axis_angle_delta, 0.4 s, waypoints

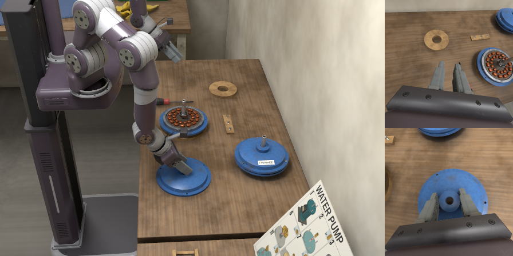R 354 -285 53, 58 15 -80, 24 -97 0, 47. L 360 252 170, 68 -24 -69, -35 -94 -1, 22. Base. Camera 261 -1403 1080, 8 79 -61, 100 -9 2

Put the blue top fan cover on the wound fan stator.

right position: 0.2 3.0 6.3; rotation: -0.18 0.22 0.96 13.1; gripper: 3.7
left position: 0.1 0.0 0.0
base: 0.0 0.0 0.0
